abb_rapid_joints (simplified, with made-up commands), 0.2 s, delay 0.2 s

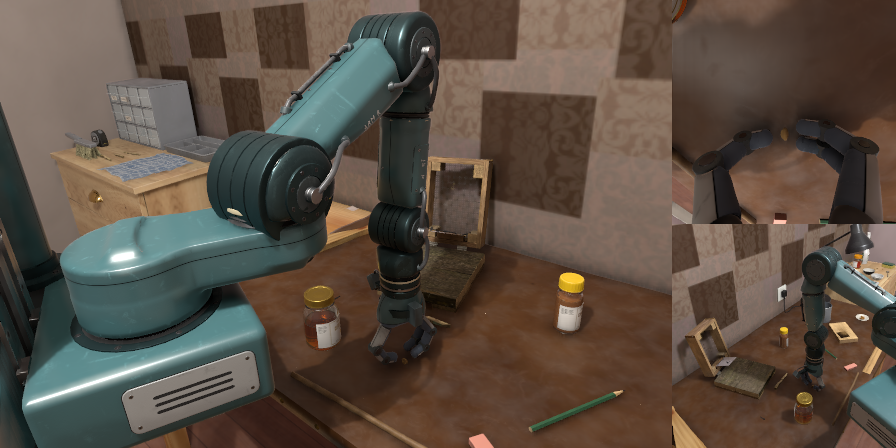R joints 7 -31 56 132 -1 -8 21, 397 72 7, 0 0 -100, 100 7 0, 21, tips 0 -18 108, 10 17 110, -10 17 110. Torso joints 649. Camera 77 -469 515, 35 85 -40, 91 -41 -8
MoveAbsJ [7.1,-31.2,56.2,132.0,-1.3,-8.4,21.2], v10, fine, tool0;
g_MoveTo 20.7;
Set_thumb [0.0,-17.7,108.2];
Set_index [9.7,17.4,109.6];
Set_middle [-9.7,17.4,109.6];
Set_torso [648.6];

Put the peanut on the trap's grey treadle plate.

MoveAbsJ [8.0,-31.6,58.7,130.7,1.0,-9.6,18.6], v50, fine, tool0;
g_MoveTo 20.8;
Set_thumb [0.0,-17.7,108.3];
Set_index [9.7,17.7,109.7];
Set_middle [-9.7,17.7,109.7];
